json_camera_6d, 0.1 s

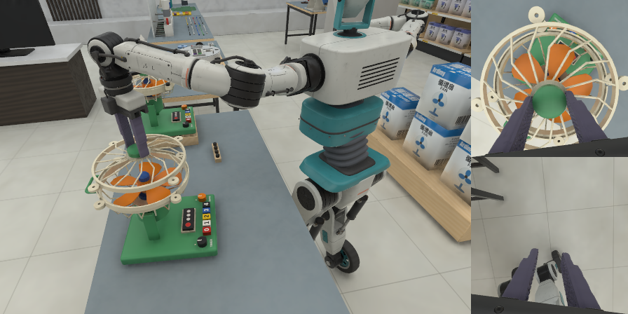R 478 -358 1404, 2 81 58, 100 2 -6, 38. L -266 -24 758, 3 80 60, 77 36 -53, 53. Base. Camera 756, -2 -81 -59
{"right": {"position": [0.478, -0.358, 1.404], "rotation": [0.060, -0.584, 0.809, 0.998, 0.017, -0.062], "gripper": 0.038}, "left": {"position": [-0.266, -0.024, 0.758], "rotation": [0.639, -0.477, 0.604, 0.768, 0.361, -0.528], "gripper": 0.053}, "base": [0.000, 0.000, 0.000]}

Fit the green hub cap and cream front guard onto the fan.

{"right": {"position": [0.478, -0.357, 1.404], "rotation": [0.060, -0.584, 0.809, 0.998, 0.016, -0.063], "gripper": 0.038}, "left": {"position": [-0.268, -0.013, 0.762], "rotation": [0.641, -0.470, 0.607, 0.767, 0.359, -0.532], "gripper": 0.043}, "base": [0.000, 0.000, 0.000]}
